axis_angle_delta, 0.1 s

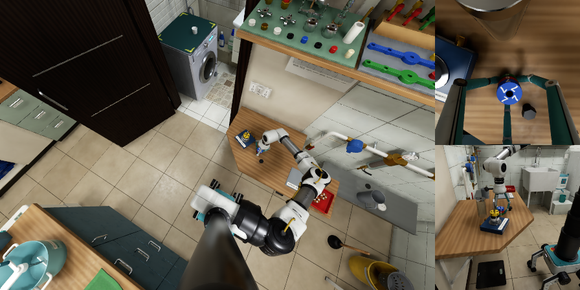R 544 -83 792, 0 0 -100, -52 -85 0, 38, tips 0 -24 197, 23 15 199, -22 12 198. Base. Camera 28 20 1978, 31 18 -93, 48 -88 0

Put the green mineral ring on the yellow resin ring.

position: 0.0 0.0 0.1; gripper: 3.5; thumb: 0.0 3.5 -1.3; index: -4.7 -3.0 -2.5; middle: 4.7 -2.5 -2.4
